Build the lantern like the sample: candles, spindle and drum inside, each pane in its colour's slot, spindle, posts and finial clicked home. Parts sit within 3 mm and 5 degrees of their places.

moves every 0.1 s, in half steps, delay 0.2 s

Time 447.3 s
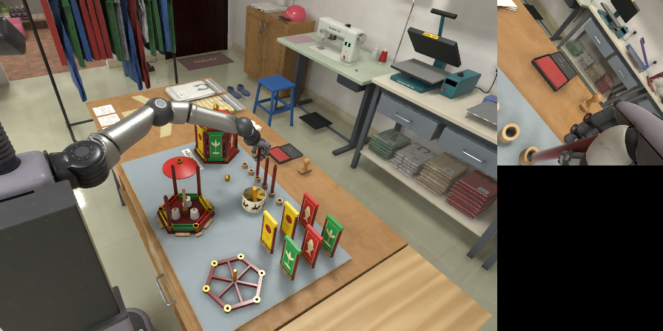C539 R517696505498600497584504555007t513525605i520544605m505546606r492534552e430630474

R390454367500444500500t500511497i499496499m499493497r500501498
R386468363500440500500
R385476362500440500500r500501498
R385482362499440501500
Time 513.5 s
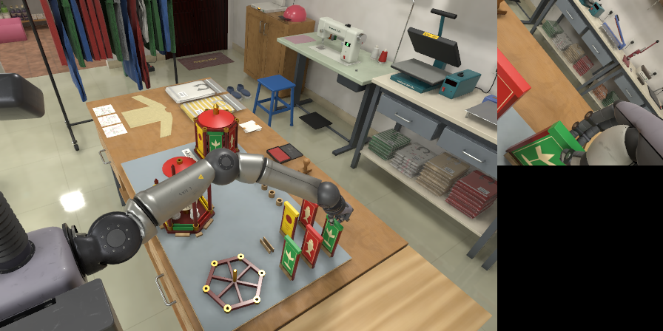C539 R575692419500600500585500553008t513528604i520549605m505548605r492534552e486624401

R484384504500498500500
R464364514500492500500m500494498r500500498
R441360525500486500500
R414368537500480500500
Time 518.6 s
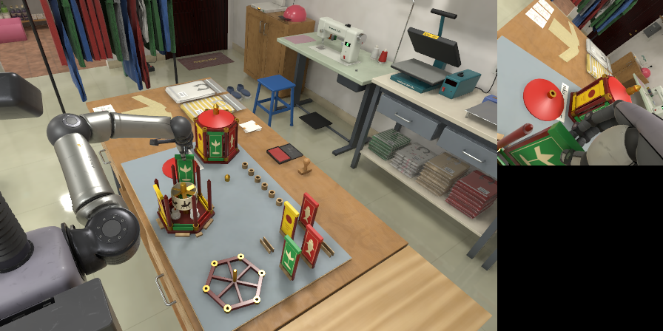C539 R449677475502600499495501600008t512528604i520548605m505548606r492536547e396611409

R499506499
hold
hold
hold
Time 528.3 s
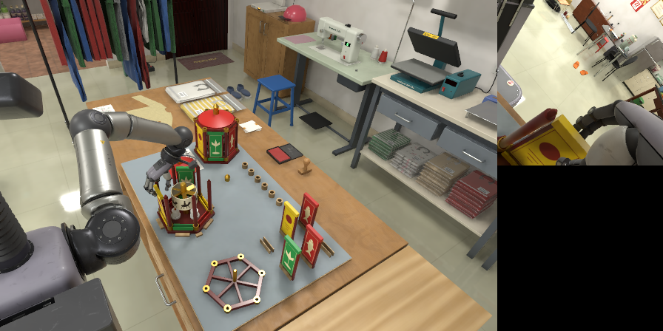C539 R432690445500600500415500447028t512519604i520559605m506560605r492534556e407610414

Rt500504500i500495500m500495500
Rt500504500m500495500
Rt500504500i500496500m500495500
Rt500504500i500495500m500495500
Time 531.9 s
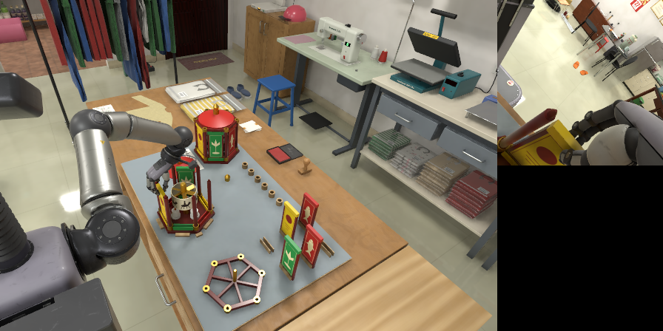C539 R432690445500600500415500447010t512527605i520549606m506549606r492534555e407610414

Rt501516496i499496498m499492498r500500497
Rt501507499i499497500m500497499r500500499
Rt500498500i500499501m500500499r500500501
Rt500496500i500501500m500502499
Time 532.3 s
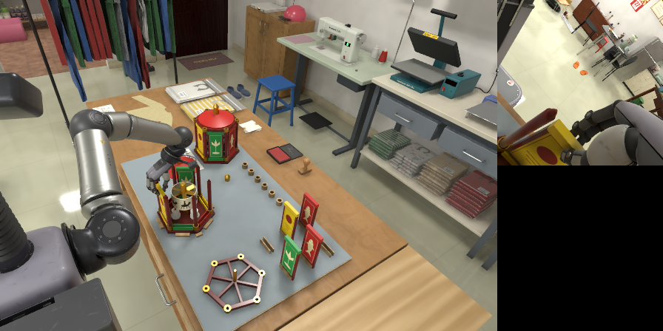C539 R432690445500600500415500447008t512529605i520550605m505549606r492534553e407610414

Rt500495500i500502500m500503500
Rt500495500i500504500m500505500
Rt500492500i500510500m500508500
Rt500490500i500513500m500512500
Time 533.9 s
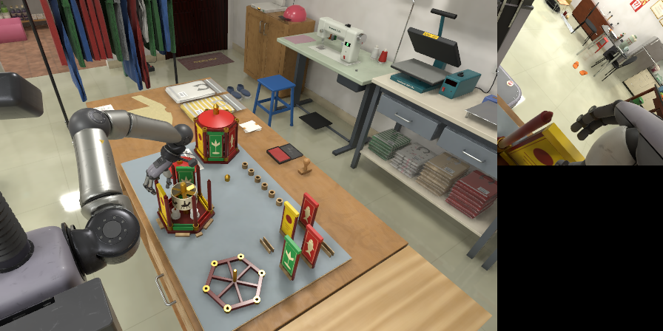C539 R433686445500600500415500448033t512517604i520562605m505562605r492534555e407609414

R584436496500558500500t500503500i500498500m500498500r500500499
R601456496500570500500t500499501i500498500m500499501r500500501
R606472497500576500500t500503500m500498499
R608482495500578500500t500499500i500499500m500500501
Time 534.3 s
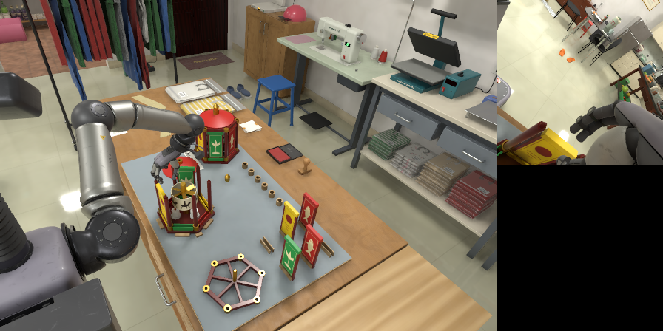C539 R442675445500600500405500468028t513520604i520560605m505560605r492534555e411602412

R606488497500578500500m500499500
R608494495500578500500m500500501
R609498497500578500500
R609500497501578499500
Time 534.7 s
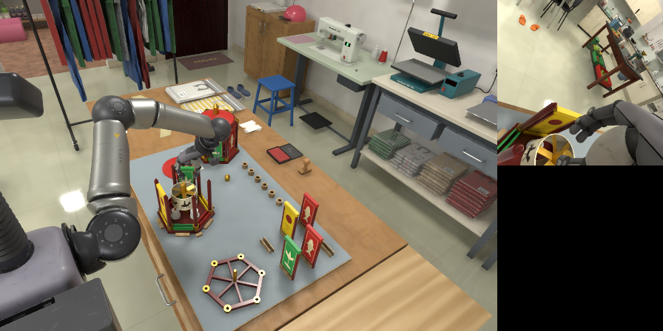C539 R459672445499600500401499511027t513520604i520559605m505559606r492534556e422600414

R609500497501578499500m500500499
R608498495501576499500
R608498495500576500500
R606498497500578500500
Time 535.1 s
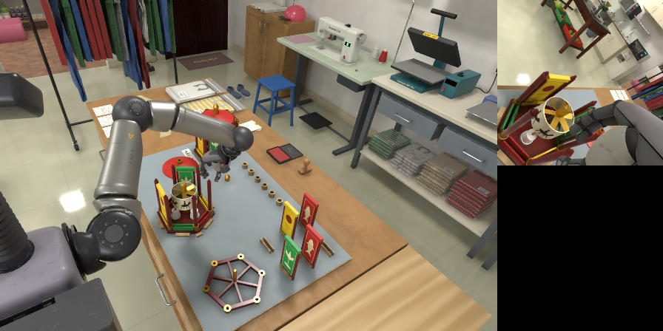C539 R477672445499600500415500552027t513520604i520559605m505559605r492534556e433600415

R608500498500578500500
R608500498500578497500
R609500497500578497500
R608500495500578497500
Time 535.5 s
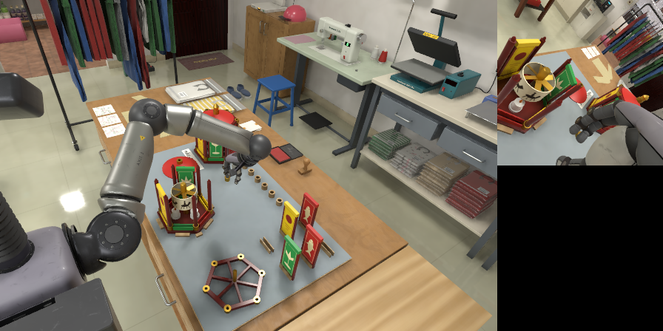C539 R495672444499600500444499583027t513520604i520559605m505559605r492534556e442602415

R608498495501578499500
R606498497501578499500
R608498498501578499500
R608500498500578500500
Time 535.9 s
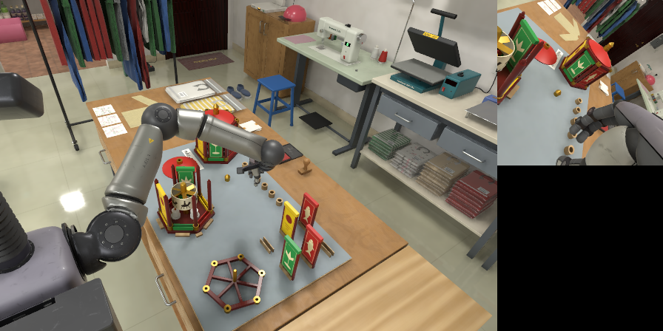C539 R513672444500600500484500599027t513520604i520559605m505559605r492534556e449604415

R608500498500578500500
R608502498500578497500
R608504498500578497500
R608510498500578497500
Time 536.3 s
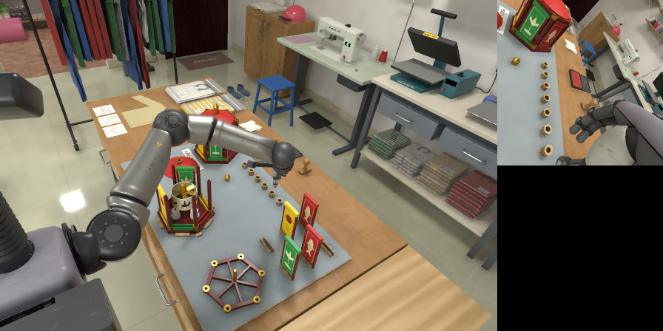C539 R530672444499600500527501596027t513520604i520559605m505559605r492534556e455608416

R606518497501576499500
R602532498501574499500
R596546498501570499500
R572556498500554497500
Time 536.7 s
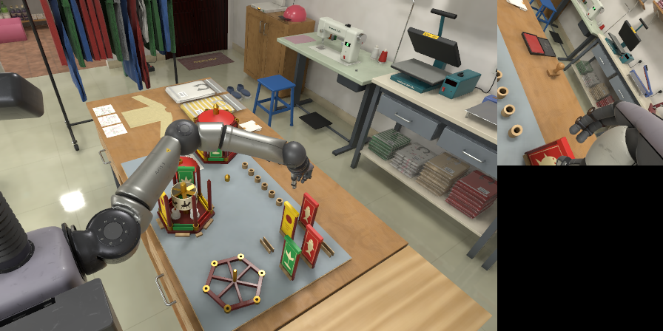C539 R548675443500600500565500576027t513520604i520559605m505559605r492534556e461615416

R547556497500536497500
R521540499
R507520499
R500506500
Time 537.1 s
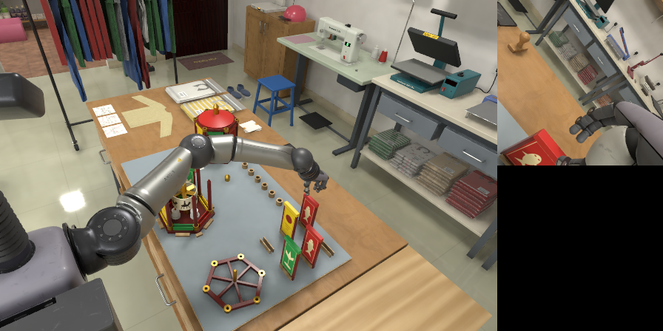C539 R560683443500600500584500554027t513520604i520559605m505559605r492534556e469625415

hold
hold
hold
hold
hold
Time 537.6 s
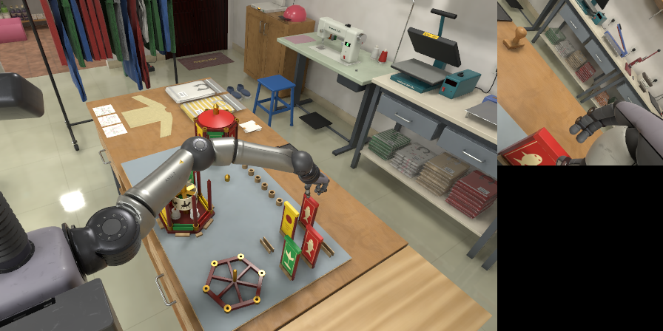C539 R560685443501600500585500553027t513520604i520559605m505559605r492534556e470627415

R494498500
hold
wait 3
R497514500
R497530500501498501500t500503500i500496500m500497500
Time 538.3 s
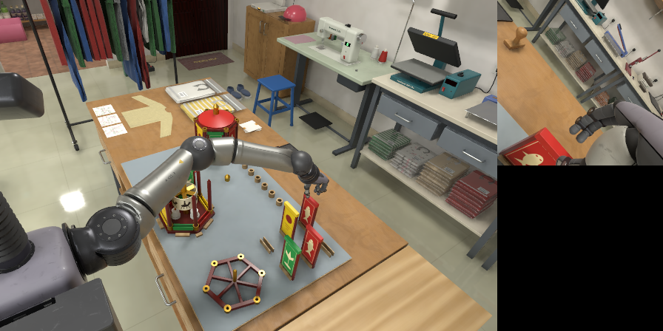C539 R560685443501600500585500553027t513520604i520559605m505559605r492534556e469626415

R499542499t500504500i500495500m500496500
R499540499i500495500
R500528497t500503500i500495500m500496500
Rt500503500i500495500m500496500
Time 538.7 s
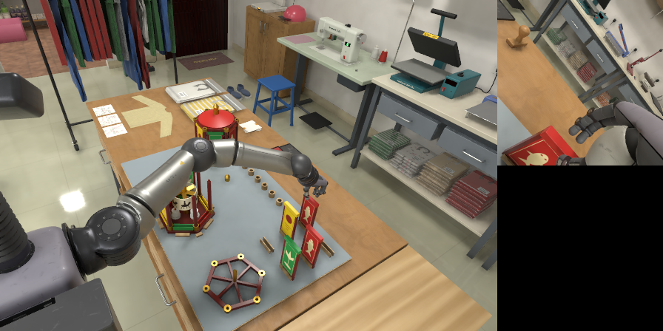C539 R560689444500600500585500553023t513522604i520556605m505557605r492534556e470628414

Rt500503500i500495500m500496500
Rt500503500i500495500m500496500
Rt500503500i500495500m500496500
R497498500t500504500i500494500m500496500
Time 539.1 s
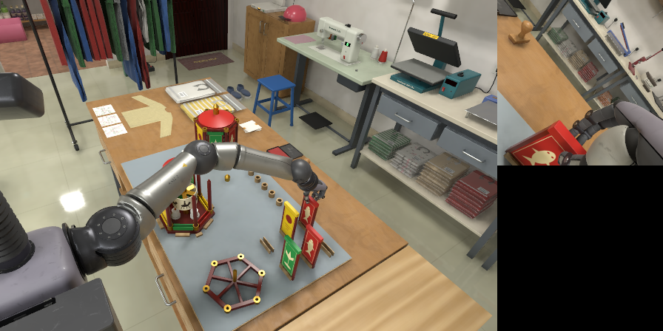C539 R560693443500600500585500553014t513525604i520551605m505552605r492534556e471629414

Rt500499500i500499499m500496500
Rm500495500
Rt500503499i499496499m500500499
Rt500509498i499495499m500500499r500500499
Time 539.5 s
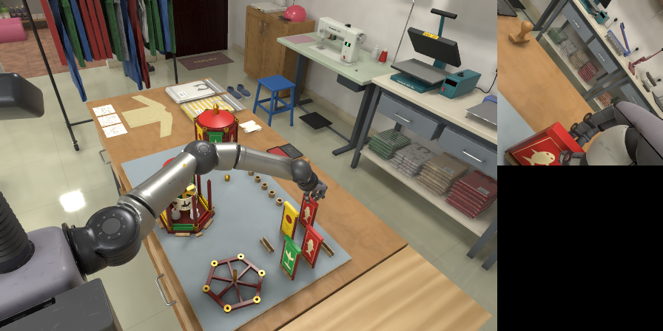C539 R560693443500600500585500553010t513526605i521547606m505548605r492534556e471629414

R499490499t501513497i499493499m500498499r500500497
R499480499t501514496i498492497m499496498
R497458497
R493438498500498500500i498491497m499495498r500500498
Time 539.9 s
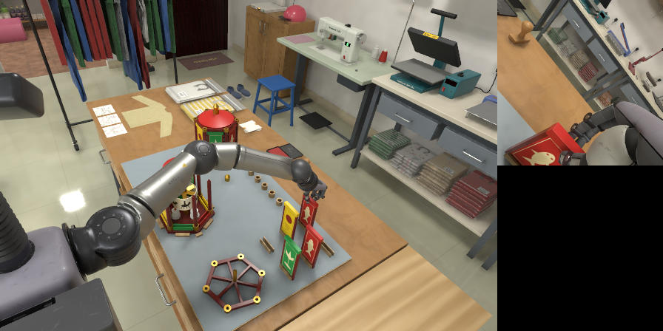C539 R560693444500600500585500553009t513526604i521547606m506548605r492534555e471629414

R474412505500486500500m500496498r500500498e476460506
R453396511500472500500r500500498e466442507
R423392520500452500500e452426507
R402398523500438500500t503512497r500500498
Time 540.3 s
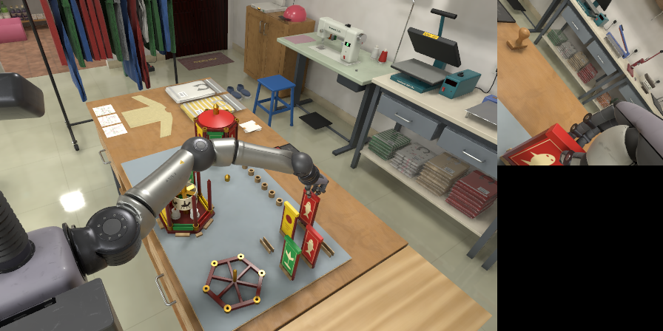C539 R559685444500600500584500555008t512527604i521546606m505548605r492534552e469626415

R386410527500428500500
R380422527500424500500
R377434524500422500500r500501498
R378440521500422500500
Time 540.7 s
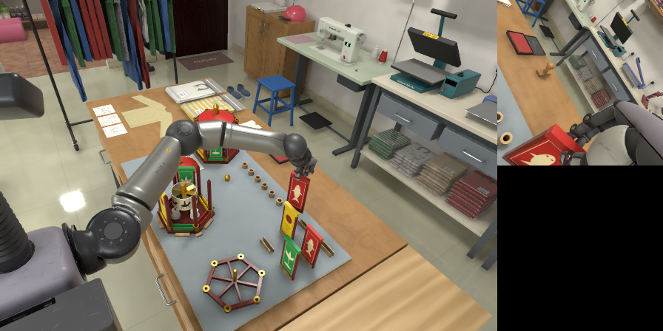C539 R546668447500600500564500577008t512527605i521546606m505548605r492534550e460614416

R376446517500422500500
R376448511499422501500
R375450507499420501500r500501499
R377448503499420501500
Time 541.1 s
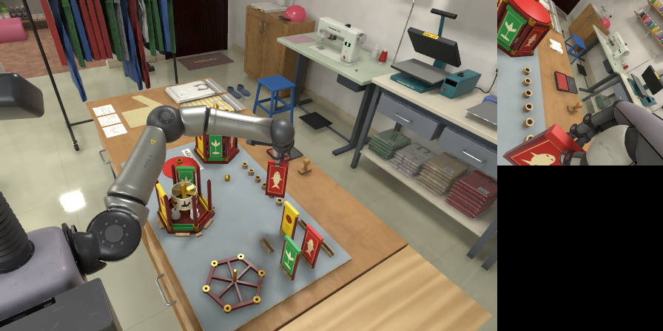C539 R526658451500600500526500597008t512527605i521546606m505548605r492535548e451605415

R376448498499420501500
R376450493499422501500
R374452489499422501500t503512496i497491496r500501500
R376456484499422501500
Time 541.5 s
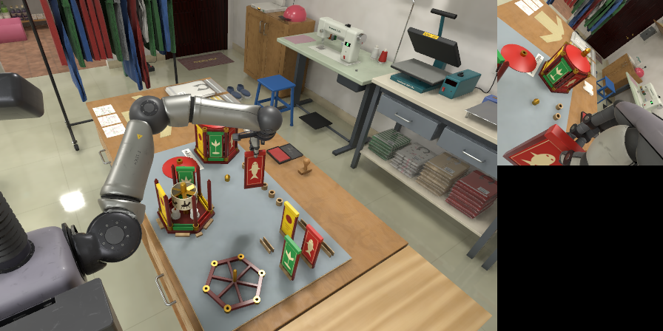C539 R507650452500600500483500598008t512527605i521546606m505548605r492536547e442598413

R376462482499422501500e450468476
R376468479499422501500e453458464
R381484477499424501500e459458459
R389500475499430501500e466458458
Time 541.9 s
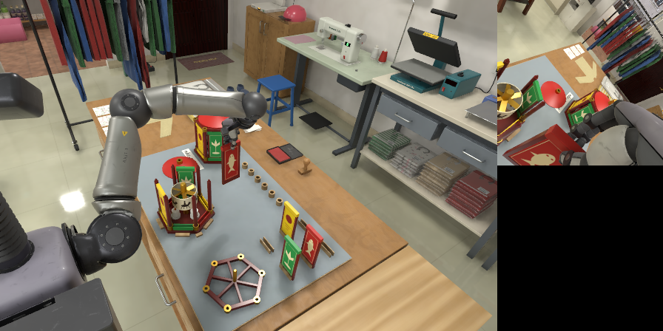C539 R488643450501600500443500582008t512526604i520545606m505548605r492536547e434593410

R416522480499446501500e476474471
R442534485500464500500
R471530492500480500500
R486518497
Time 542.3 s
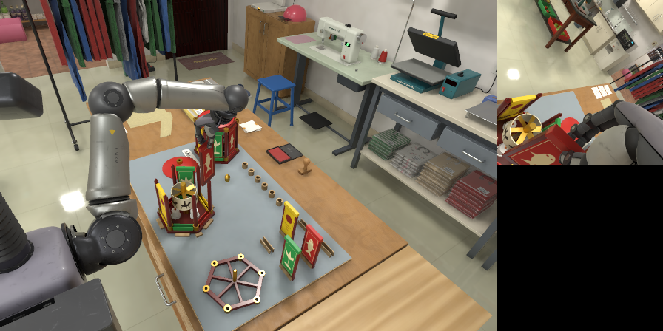C539 R470642447500600500416500554008t512526604i520545606m505548605r492536547e427586403

Rt504513497m500497499
hold
hold
hold
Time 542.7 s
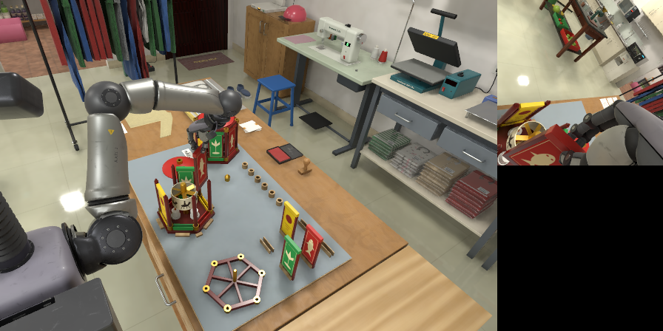C539 R466646446500600500412500547008t512526604i520545606m505548605r492536547e426586403

R499514496500510500500
R499532496501518501500
R499560496501518501500
R497584497
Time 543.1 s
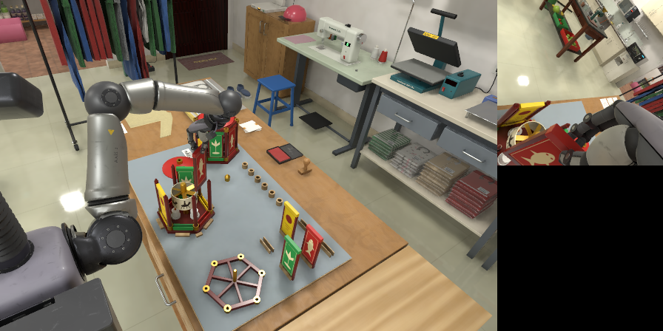C539 R466646446500600500412500547008t513527605i520546606m505548605r492536547e426586403

R499604499
R499614499
R500618497
R499616496
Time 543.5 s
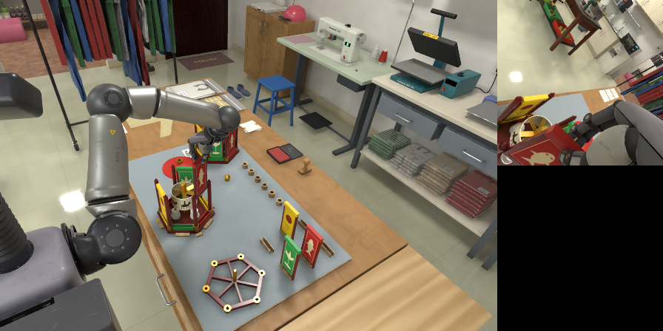C539 R466658446499600500416499554008t513527605i520546606m505548605r492536547e426589406

R499600496
R497578497
R499548499
hold
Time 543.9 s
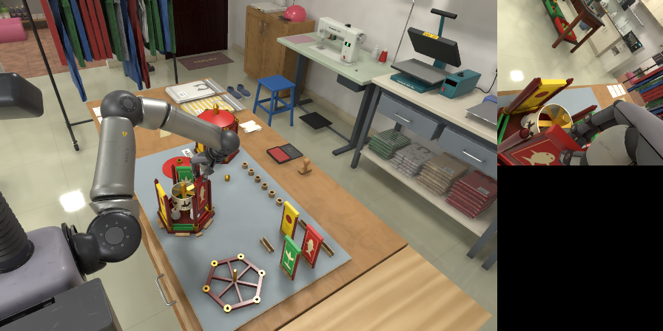C539 R466677446499600500416499554008t513527605i520546606m505548605r492536547e429596412

hold
hold
hold
hold
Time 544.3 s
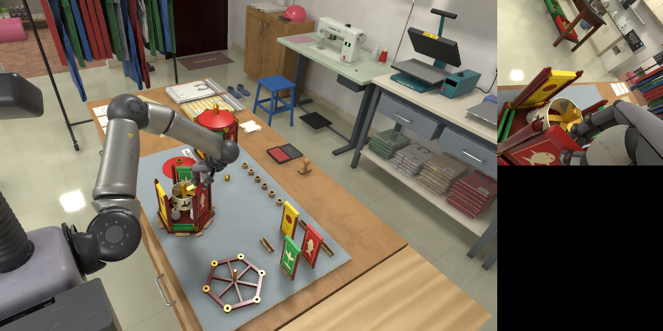C539 R466683446499600500416499554008t513527605i520546606m505548605r492536547e431599414

hold
R500498497
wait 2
R500498500
R501502504t505512496i497490496
R501510504
R499520501
R497530497503500497500
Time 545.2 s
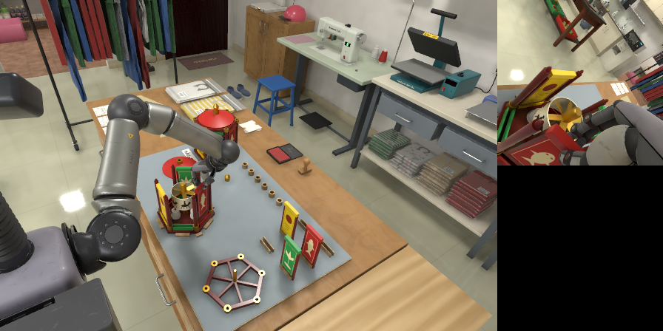C539 R466683446499600500416499554008t513527605i520546606m505548605r492536547e431599414

R495532494
R495526494t501512496
R497516497
Rt499510497m500498500
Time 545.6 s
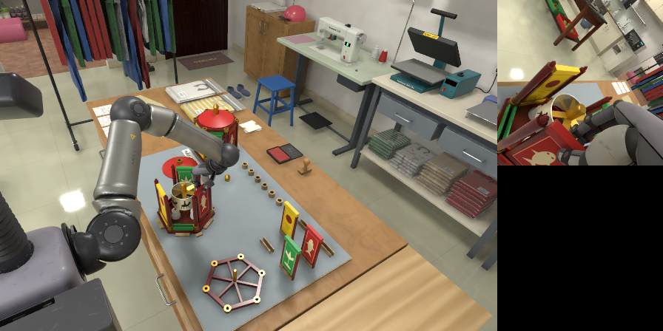C539 R466687446500600501416500554006t517527605i519545605m505547605r492536547e432600415

hold
hold
R499500499
Rt500507498i499493498
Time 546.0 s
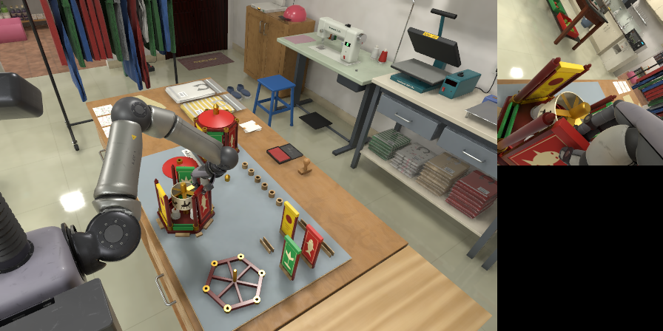C539 R466689446501600501416500554004t515529604i519544605m505547605r492536547e432601416

Rt500503499i500498499m500499499
Rt500499500i500501500m500501500
Rt500498500i500502500m500503500
R499498499t500497500i500504500m500504500
Rt500496500i500504500m500505500
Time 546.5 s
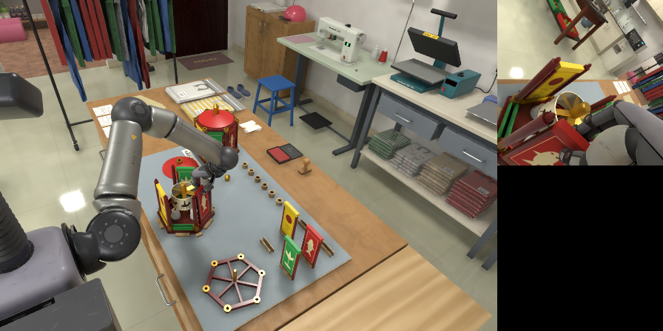C539 R466689446501600501416500554007t514527604i520545605m506547605r492536547e432601416

Rt500488500i500516500m500513500r500498504
Rt499489500i500516500m500513500r500498505
Rt499492500r500498506
Rt499497500r500499505
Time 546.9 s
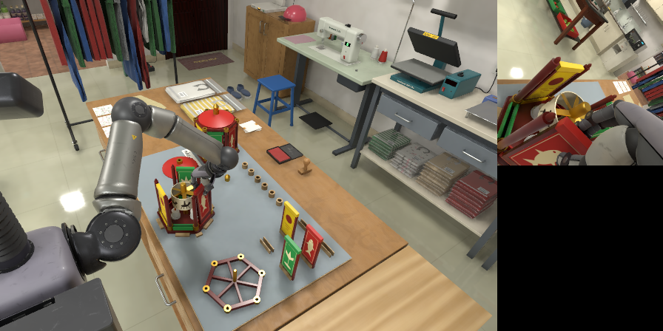C539 R466689446500600501416500554023t514520604i520554606m506556605r492535549e432601416

hold
Rr500500502
hold
Rr500500501
hold
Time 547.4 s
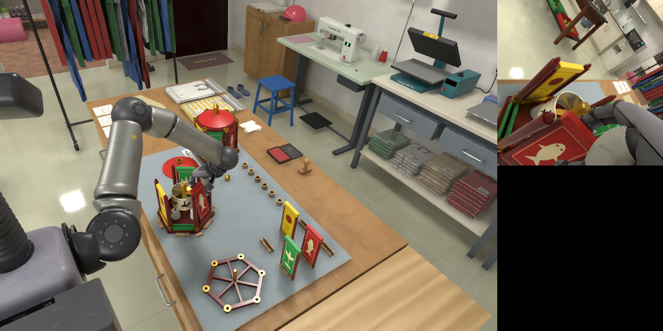C539 R466689446500600501416500554036t513515604i520564605m506563605r492534555e432601416

hold
R499482499
R502462496t499504500i500496500m500496500
R516436491501510499500t500504500i500498500m500498500
R537420482501524499500t500508499i500496499m500497499r500500498
R568424470500544500500t500501500i500499500m500499500r499500500
R592438458500560500500t500504500i500497500m500497500r500500499
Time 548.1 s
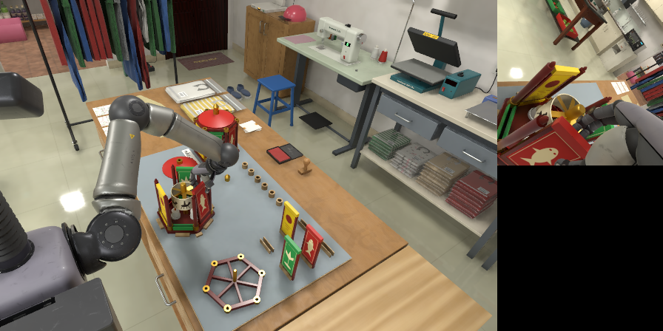C539 R467685446501600501416500555032t513517604i520561605m506561605r492534556e431599414

R608458451499570501500t500499501i500499501m500499501r500500501
R616474449500574500500t500503500i500499500m500499500
R618484448500576500500t500499500
R618490448500576500500
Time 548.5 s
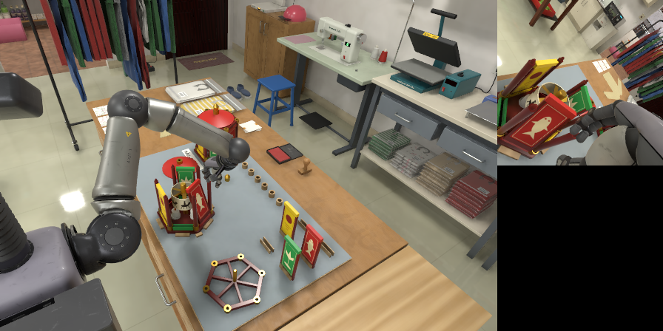C539 R480674441501600501435500576026t513521604i519559605m506559605r492534555e434594411

R616494449500576500500
R616498449499576499500
R616500449499576499500t500499500
R616500449500576500500
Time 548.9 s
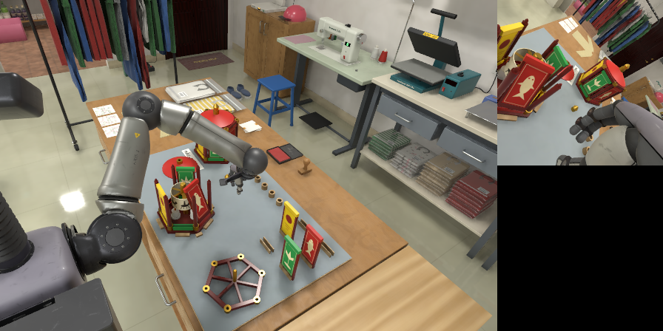C539 R499672432501600501472499596026t513520604i519559605m506559605r492534555e442595411

R616500449500576500500e557518496
R618500448500576500500
R618502448499576499500
R616506449499576499500
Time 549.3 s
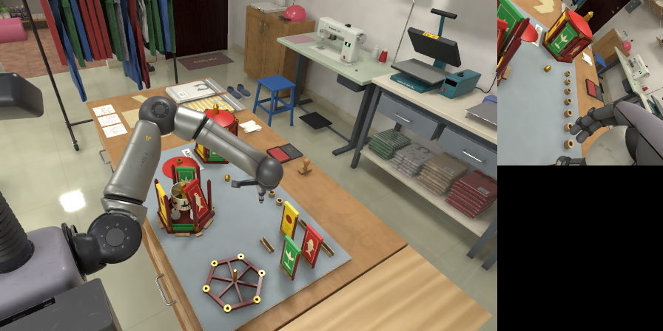C539 R518672424500600500514500599027t513519604i519559605m506559605r492534555e451598411

R616512449501576499500
R615520450501574499500
R611534452501572499500
R603548456499566499500
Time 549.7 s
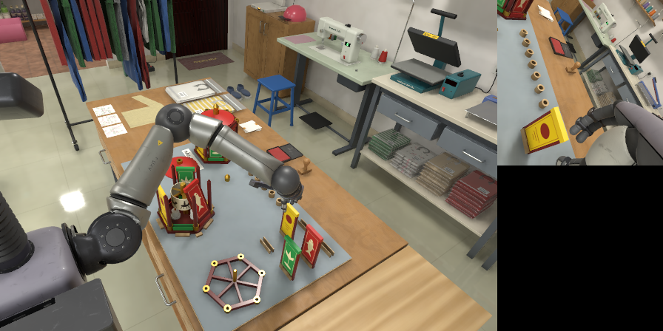C539 R537673416500600499554501584027t513519604i519559605m506559605r492534555e460602410

R578556466499552499500
R549554479500534497500
R520540489
R506520495
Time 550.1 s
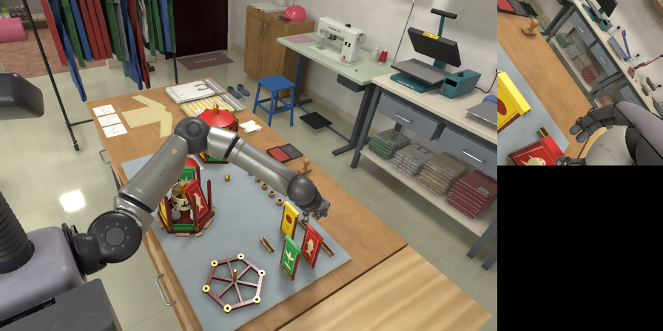C539 R554680409500600499581501559027t513519604i519559605m506559605r492534555e469610410

hold
R499500499500500500500
hold
hold
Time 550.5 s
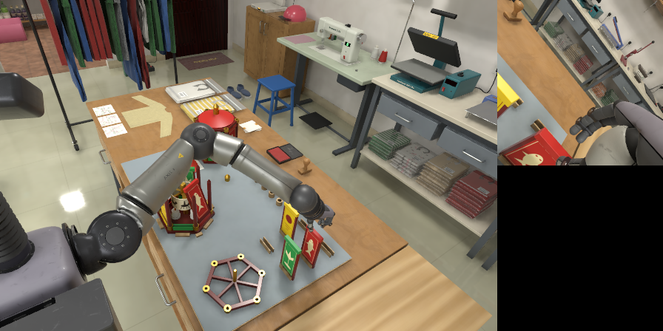C539 R557685408501600500585500553027t513519604i519559605m506559605r492534555e472613409

R497498500
R497508500
R496524501
R497536503500498500500t500505500i500495500m500495500
R499540501
R499534501
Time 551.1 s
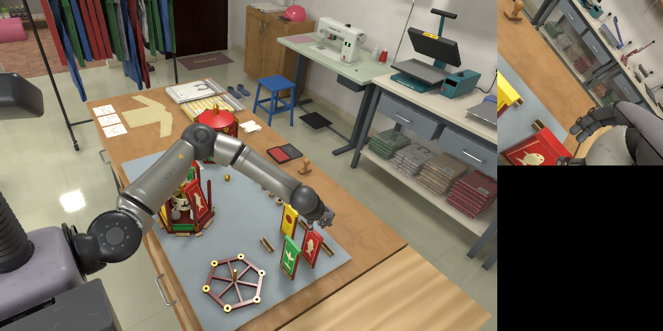C539 R557686408500600500585500553027t513519604i519559605m506559605r492534555e472613409

Rt500504500i500495500m500495500
Rt500504500i500495500m500495500
Rt500504500i500495500
Rt500504500i500495500m500495500
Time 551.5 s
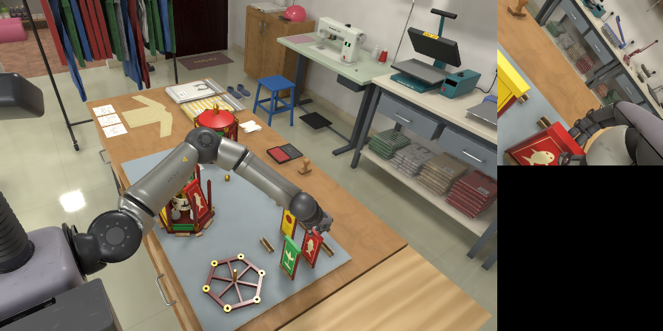C539 R557692408500600500585500553017t513524604i519554605m506554605r492534555e474615408

Rt500502500i500495500m500495500
Rt500501500i500499500m500499500
Rt500506498i500498499m499499499r500500499
Rt501511496i499497498m499498498r500500497
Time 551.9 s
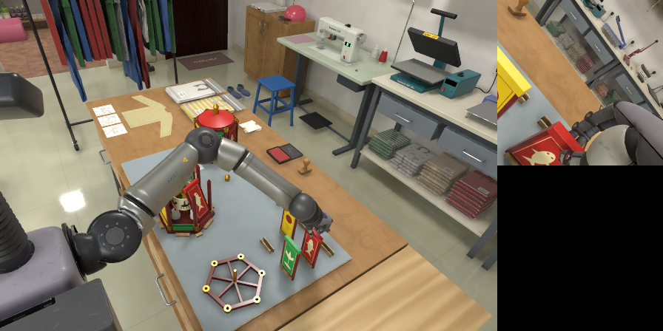C539 R557693408500600500585500553010t513527605i520549606m506549606r492534555e474615408

Rt501513496i499495498m499496498
R497494500m500495498
R497486500i499493498r500500498
R497468500r500500498
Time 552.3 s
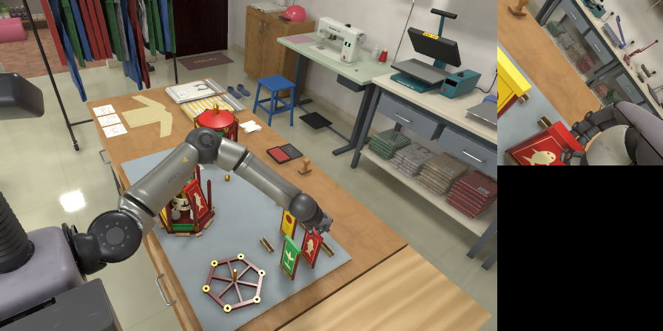C539 R557693408500600500585500553008t513528604i520549605m505549605r492534553e474615408

R497448500r500500498
R487422504499496499500e474470505
R470398512499486499500i499494498r500500498
R441386525500474500500
